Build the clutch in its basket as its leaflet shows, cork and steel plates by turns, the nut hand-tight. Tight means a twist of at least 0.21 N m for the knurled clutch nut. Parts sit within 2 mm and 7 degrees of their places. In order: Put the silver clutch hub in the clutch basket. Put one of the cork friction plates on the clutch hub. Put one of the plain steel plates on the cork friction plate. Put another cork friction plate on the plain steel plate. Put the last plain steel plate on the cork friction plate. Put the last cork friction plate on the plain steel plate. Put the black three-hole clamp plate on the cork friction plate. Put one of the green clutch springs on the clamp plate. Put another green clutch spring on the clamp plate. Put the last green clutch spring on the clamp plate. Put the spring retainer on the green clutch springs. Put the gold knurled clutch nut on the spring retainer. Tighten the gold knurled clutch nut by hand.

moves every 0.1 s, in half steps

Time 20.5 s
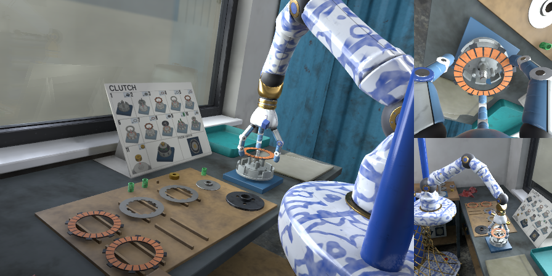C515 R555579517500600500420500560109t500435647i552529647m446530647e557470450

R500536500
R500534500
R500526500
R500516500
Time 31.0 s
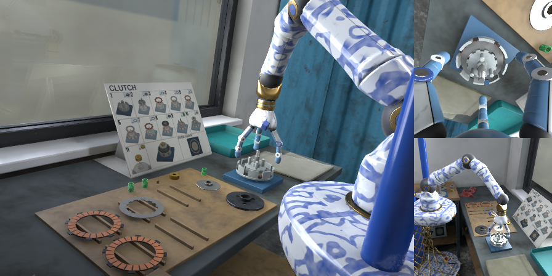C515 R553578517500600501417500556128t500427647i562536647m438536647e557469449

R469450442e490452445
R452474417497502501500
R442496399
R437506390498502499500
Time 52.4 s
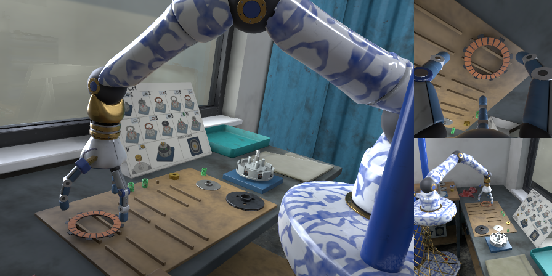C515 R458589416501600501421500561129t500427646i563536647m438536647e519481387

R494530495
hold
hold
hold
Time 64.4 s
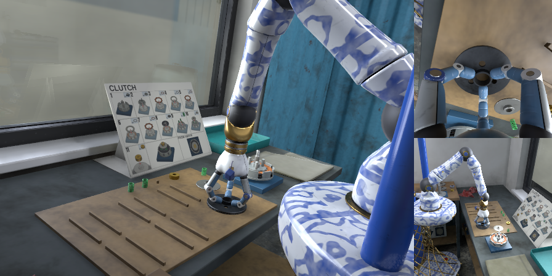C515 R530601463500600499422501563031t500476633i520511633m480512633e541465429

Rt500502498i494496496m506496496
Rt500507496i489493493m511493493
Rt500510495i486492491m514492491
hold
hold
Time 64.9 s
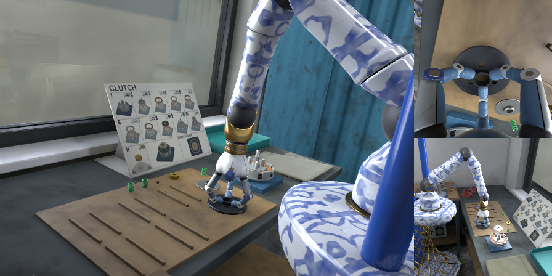C515 R530601463500600499422500563028t500476632i518510632m482511632e541465430

R500484500e497492483
R501464503e503478472
R506444514e515468474
R517430533
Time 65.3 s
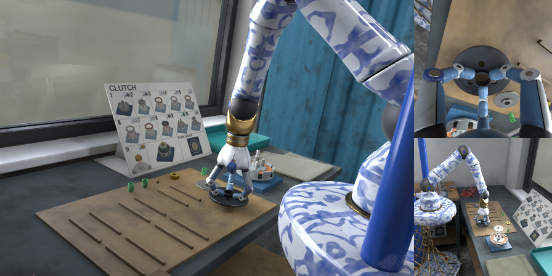C515 R531594464500600500422500563028t500476632i518510632m482511632e543461425

R529434562501498498500
R538442589
R544448603500498500500
R549450608500498500500
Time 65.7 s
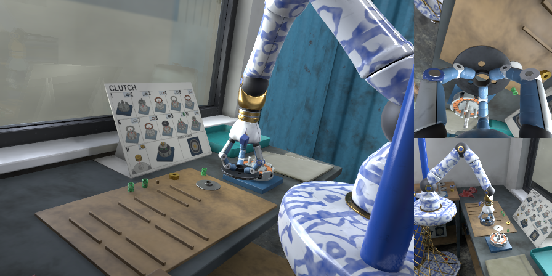C515 R537583479500600500421500562028t500476632i518510632m482511632e550457429

R549454610500498500500
R549460610501498498500t500509495i488492492m512491492
R548474605503498499500
R543486596502498501500
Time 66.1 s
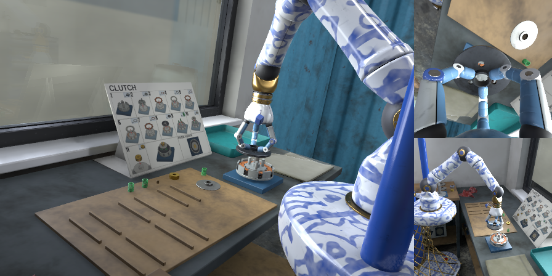C515 R549573506500600499420501560028t500476632i518510632m482511632e556462441

R532506574502498501500e510540547
R520522548
R509530522
R503530508
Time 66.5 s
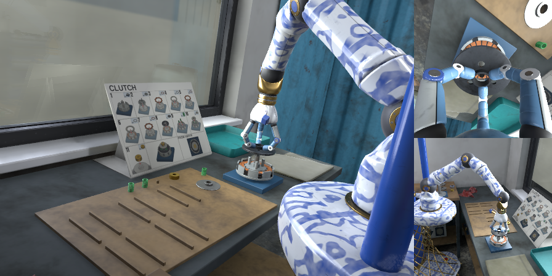C515 R554576517500600499420500559028t500476632i518510632m482511632e557469449

R501528503
R500526500
R501516498
hold
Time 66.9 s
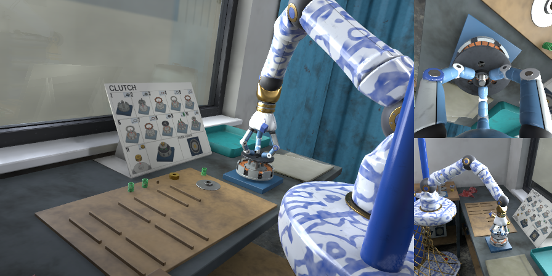C515 R554582518500600500420500560028t500476632i518510632m482511632e557472451

hold
hold
hold
R498500499500502500500
R497502501500504500500
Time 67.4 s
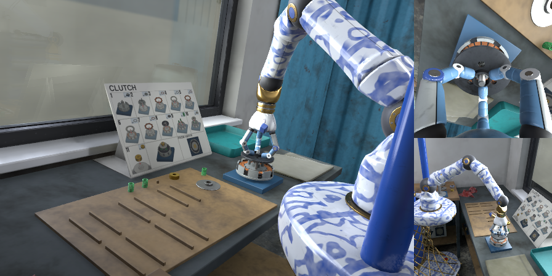C515 R554582517500600500420500560028t500476632i518510632m482511632e557472451

R499506502
R500508500
R500510500t500510494i489492493m511491492
R500510500
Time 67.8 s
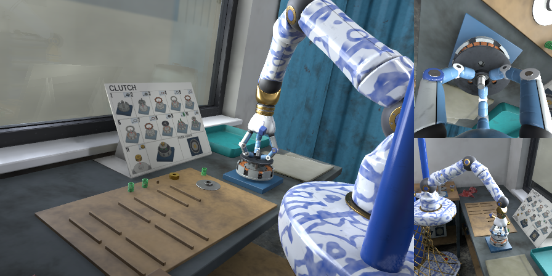C515 R554584518500600500421500561028t500476632i518510632m482510632e557473452

R500510500
R501510498
R500510500
R500510500
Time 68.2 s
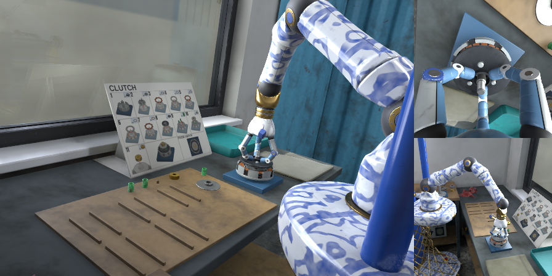C515 R554587518500600500421500561028t500476632i518509632m482510631e556474453

R500510500
R500510500
R500508500
R500508500
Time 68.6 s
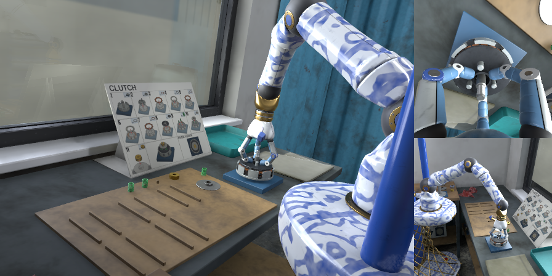C515 R554589518500600500421500561028t500476632i518509632m482510631e556476453

R500510500
R500510500
hold
hold
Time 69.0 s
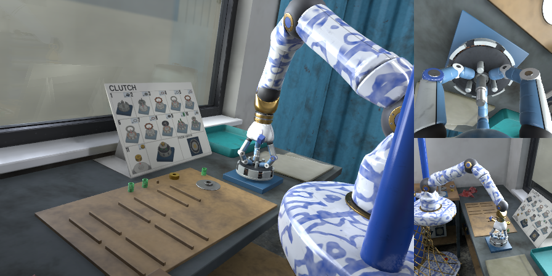C515 R554591518500600500421500561028t500476632i518509632m482510632e556477454

hold
Rt500506497i494496497m506495497
R500498500t500501500i499500500m501500500
R500496500t500499500i501500500m499500500
Rt500498500i501501500m499501500
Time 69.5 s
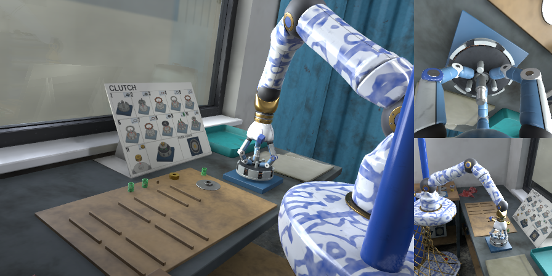C515 R554590518500600500421500561031t500474632i519510633m480511632e556477454

R500496500t500498499i501501499m499501499
R500492500
R501478498m499500499
R501460498i502501500m498501500
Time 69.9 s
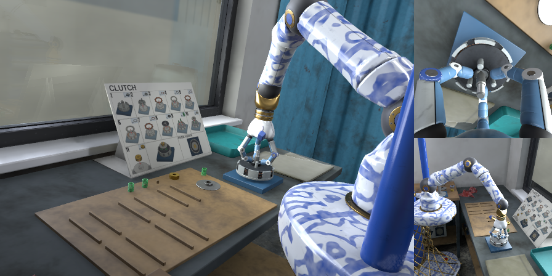C515 R554587518500600500421500561033t500472631i520511632m479512631e557475453

R499438497500496500500t500501501
R494424499500488500500i502502501m499501501
R475436496498480499500e494476477
R452462493498472499500
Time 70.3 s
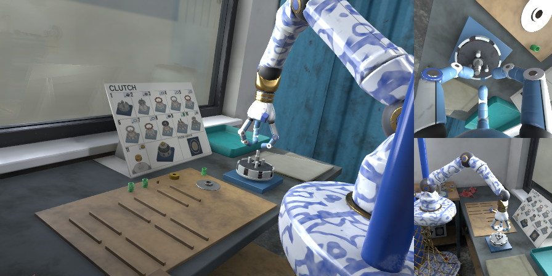C515 R550573517500600500414500552036t500473632i522513632m478513632e557468448

R420494491499456497500t500501500
R396518488500442500500
R385536484500434500500
R384548486500434500500
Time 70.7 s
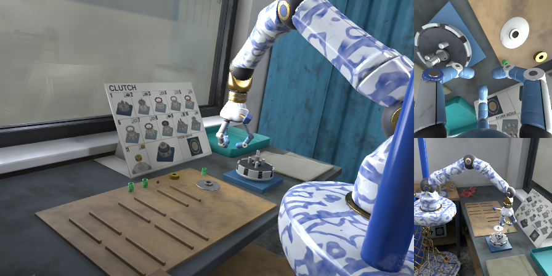C515 R528578514501600500400501509035t500474632i522513633m478513632e551473447

R403562489502448501500
R428572491502466501500
R461564494501484503500
R485550499501494503500
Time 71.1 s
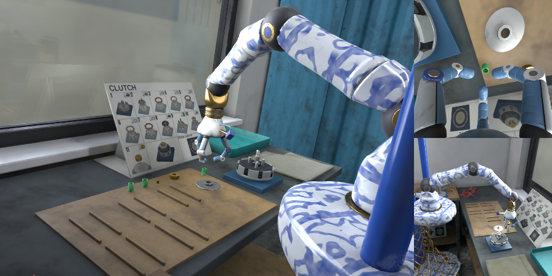C515 R514592512500600500401500487035t500474632i522513633m478513632e544485450

R497526501
hold
hold
hold
hold
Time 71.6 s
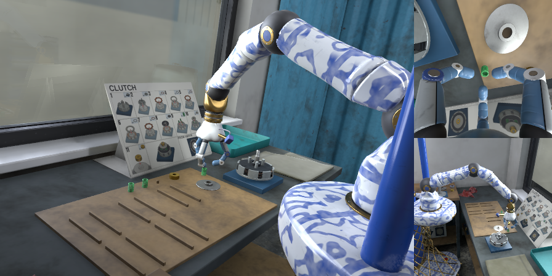C515 R514594512500600500401500487035t500474632i522513633m478513632e544487451

hold
R497508501t500505500i496497500m504498500
R494518499e491516500
R496524500i496497500m504498500e487520498
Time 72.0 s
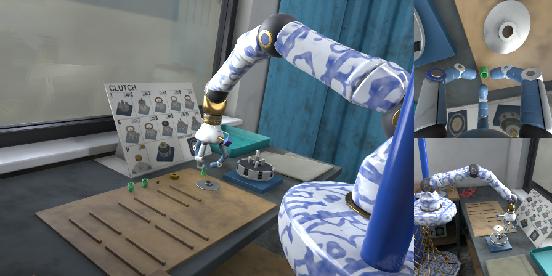C515 R513597512500600500401500487028t500479632i519511633m481511632e543489451

R498524499t500503500i496498500m504497500e490520502
R498518499t500503500i496498500m504497500e496514504
R498512499t500503500i495498500m504497500e500508504
R500506500t500503500i496498500m504498500
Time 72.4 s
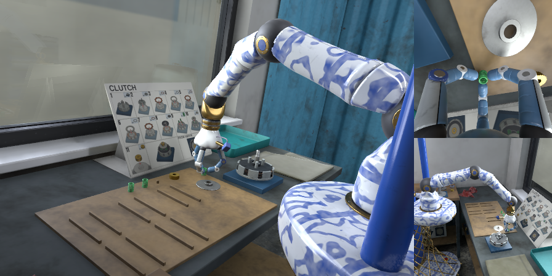C515 R513600512500600500401500487018t500482632i514508633m485508633e542492451

Rt500504500i496497500m504498500
Rt500504500i496497500m504498500
Rt500502500i498499500m502499500
Rt500501499i497499498m503499498
Rt500503497i495497495m505497495
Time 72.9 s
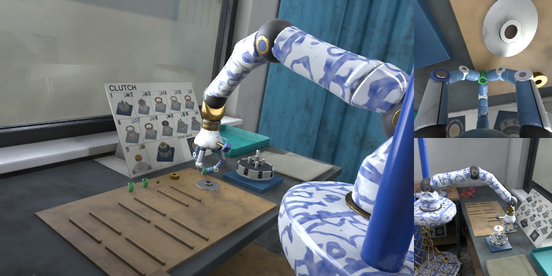C515 R513601512500600500401500487013t500484633i512507633m488507633e542492451

hold
Rm505497497
Ri496498497
Ri496498498m504498498
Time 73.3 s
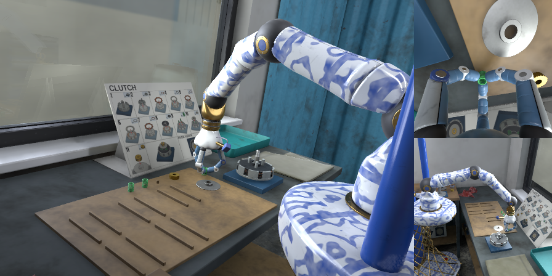C515 R513601512500600500401500487012t500484632i511506632m488506632e542492451

R500496500
R500486500
R500472500
R501454498
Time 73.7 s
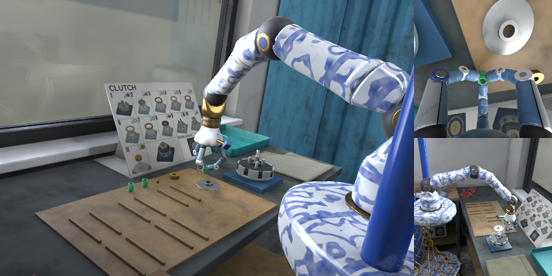C515 R513597512500600500401500487012t500485632i512507632m488507632e543490451

R505438498
R521424502499496497500
R541420507499490497500
R572432512500486500500
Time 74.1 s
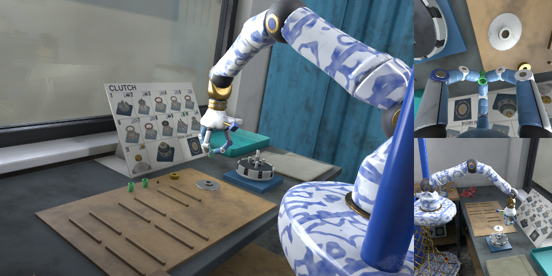C515 R517582513500600500401500483012t500485632i512507632m488507632e547479448

R602446516500482500500
R616460519498478499500e557452507
R621470519498478499500e556462508
R616480519498480499500
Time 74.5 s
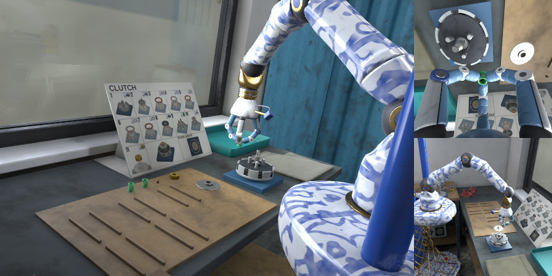C515 R541573517499600500405500468012t500485632i512507632m488507632e559467449

R606490516499484497500
R580508511499490497500
R552524508500494500500
R527532505
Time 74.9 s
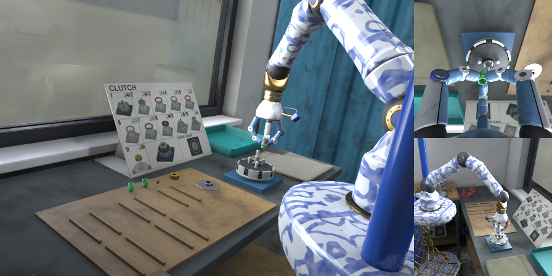C515 R558573519500600500408500460012t500485632i512507632m488507632e569465452

R510530503
R500528500
R500528500
R500516500
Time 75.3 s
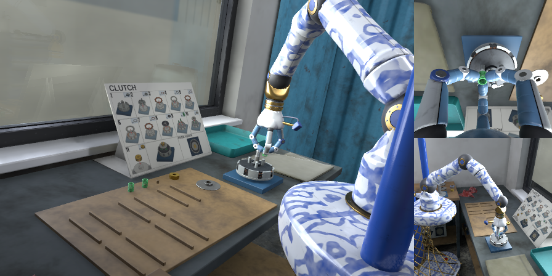C515 R560580520500600500408500460012t500485632i512507632m488507632e569469455

hold
hold
Rm504497497
R500500500
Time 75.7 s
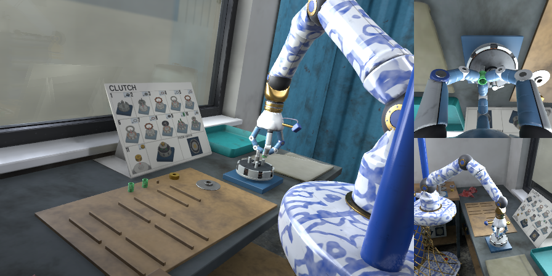C515 R560581520500600500408500460012t500485632i512507632m488507632e569469455

R500502500
R499504502501500498500
R499506502
R499508502
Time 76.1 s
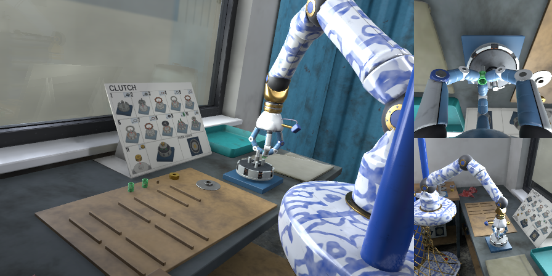C515 R560582520500600500408501460012t500485632i512507632m488506632e568469455

R500508500
R500508500
R500510500
R500510500
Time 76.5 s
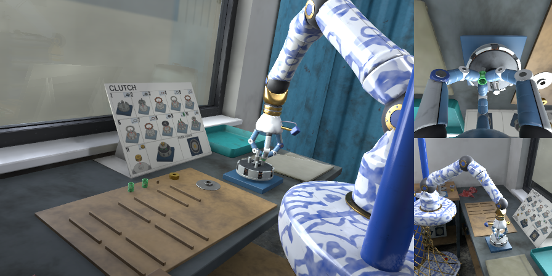C515 R560584520500600500408501460012t500485632i512507632m488506632e568471456

R500510500
R500510500
R500510500
R500508500
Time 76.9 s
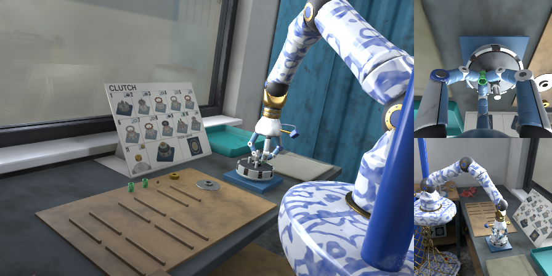C515 R560586520500600500408501460012t500485632i512507632m488506632e568472457

R500508500
R500508500
hold
hold
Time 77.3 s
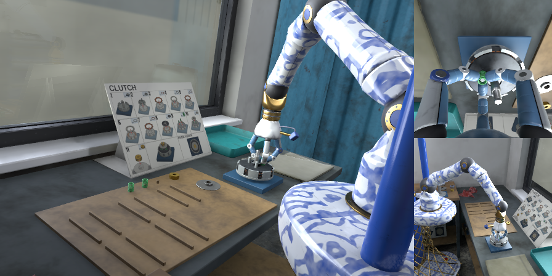C515 R560588520500600500408501460012t500485632i512507632m488506632e568473457

R501500498
hold
Rt500502499i497498498m503498498
Rt500501499i499499499m501499499
R500498500t500499500i501500500m499500500
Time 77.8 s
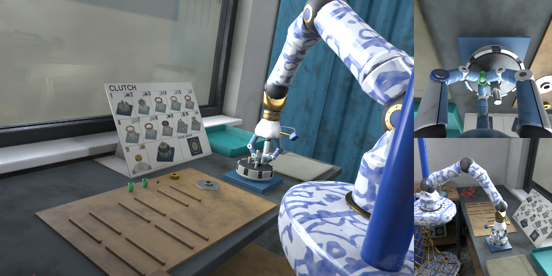C515 R560588520500600500408501460013t500484632i512507632m488506632e568473457

R502496501t500499500i501501500m499501500
Rt500498500i502501500m498501500
R500496500t500497500i502501500m498501500
R500494500t500494500i506503500m494503500
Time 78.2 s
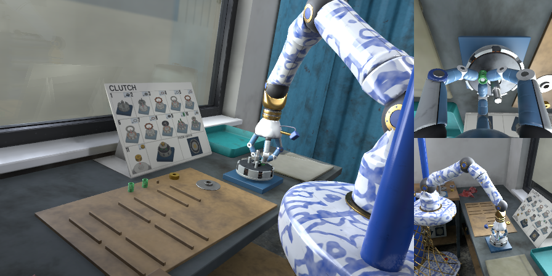C515 R560587520500600500408501460017t500482632i514508632m486508632e568472457

R500480500t500492500i509505500m492505500
R500464500
R497444496e497474479
R490432493
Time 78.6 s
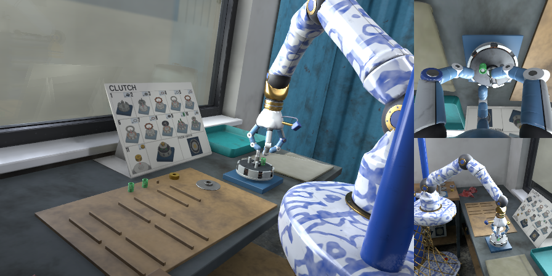C515 R560578520500600501408501460035t500474632i522512632m478512632e568468454

R470446485498498499500
R452470476m499501500
R425494462498496499500
R406510450499494502500
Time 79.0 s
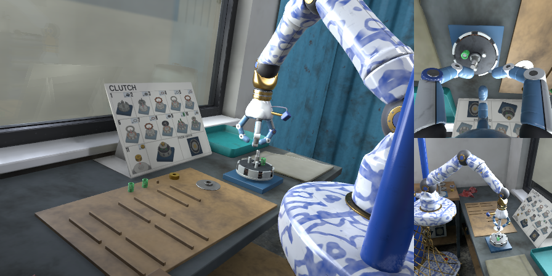C515 R547573513501600500409501458036t500474632i523513632m478513632e564464448

R396516445499494502500
R389516444500494500500e444508469
R388518443500492500500e442512468
R389520441499492502500e447516471
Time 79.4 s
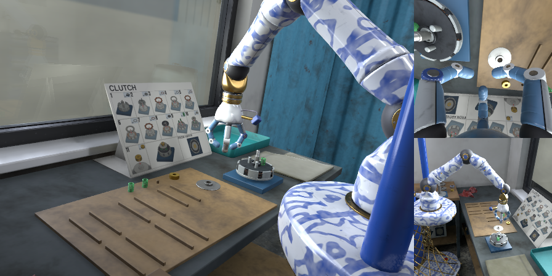C515 R523577501501600500412501453036t500474632i523513632m477513632e552465442

R390520442499492502500
R390518442500492500500
R390518442500492500500
R389518444501494503500
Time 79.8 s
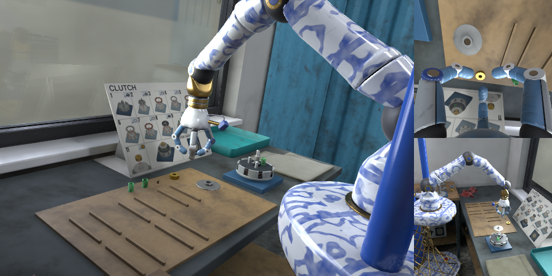C515 R499581488501600500415501448036t500474632i523513632m477513632e541471436

R389520444501494503500
R392522443499494502500e447548471
R406532450499496502500
R426544460
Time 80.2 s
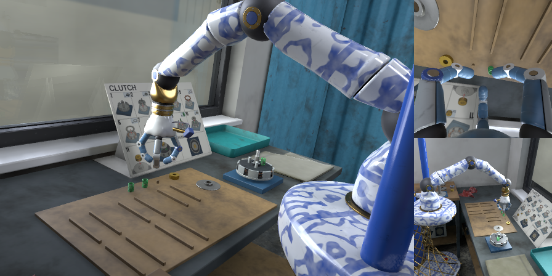C515 R477587477501600500416500445036t500474632i523513632m477513632e530481430

R457546478501498503500
R482540491
R496522498
hold
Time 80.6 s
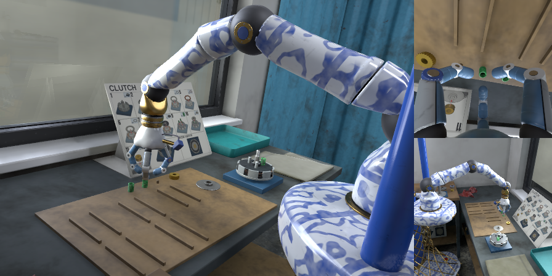C515 R473594474500600500417500444036t500474632i523513632m477513632e526489430

hold
R502498501500500500500
hold
R499502502t500503500i498499500m502499500
R496508503t500505500i496498500m504498500
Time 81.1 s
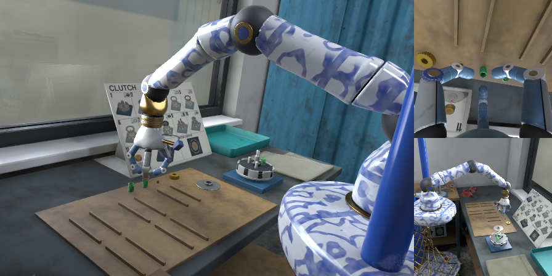C515 R473595475500600500417500444034t500475632i522512632m478513632e526489430

R496516504i496498500m504498500
R496522503t500503500i496498500m504498500
R497524501t500503500i496498500m504498500
R497518501i496498500m504497500
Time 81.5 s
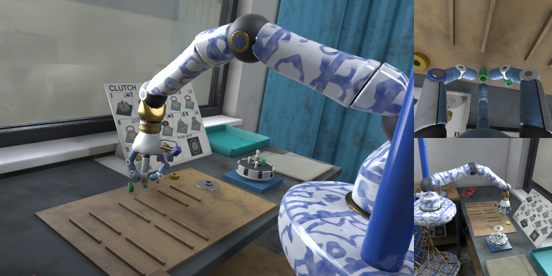C515 R472599475500600500417500444025t500479632i518510632m482511632e525493431

R500512500t500503500i496498500m504497500
R500506500t500503500i496498500m504497500
R500502500t500504500i496498500m504498500
Rt500504500i496498500m504498500
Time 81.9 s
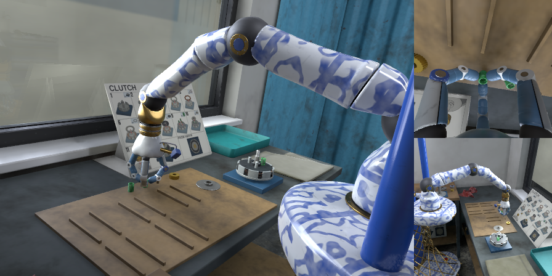C515 R472601475500600500417500444016t500483632i513508633m487507633e525494431

Rt500504500i501500500m500501500
Rt500499500i499500499m501500499
Rt500500499i496498498m504498498
Rt500502498i493496496m507496496
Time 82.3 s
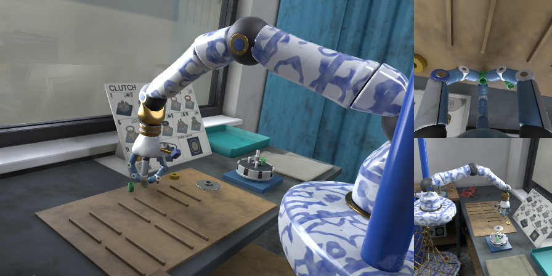C515 R472601475500600500417500444013t500485632i513507633m488507632e525494431

hold
Rt500503498
Rm505498497
R500496500
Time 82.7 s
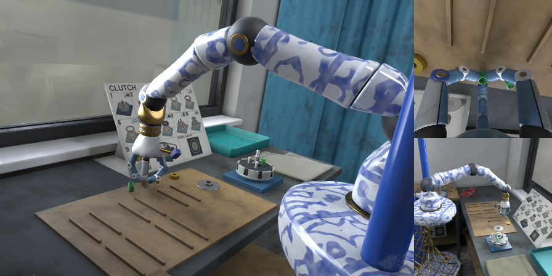C515 R472601475500600500417500444012t500485632i512506632m488506632e525494431

R500486500
R502472501
R511454505
R525444513
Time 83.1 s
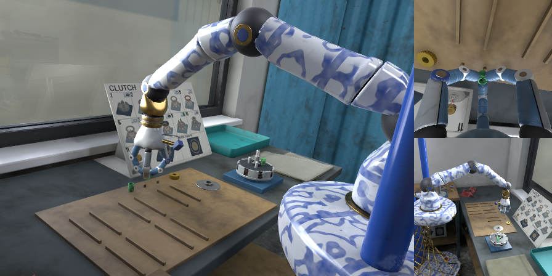C515 R473595476500600500417500444012t500485632i512506632m488506632e526490431

R553448529501502498500
R579458547501504498500
R597466560498506499500e545450523
R608468566498508499500e547456526
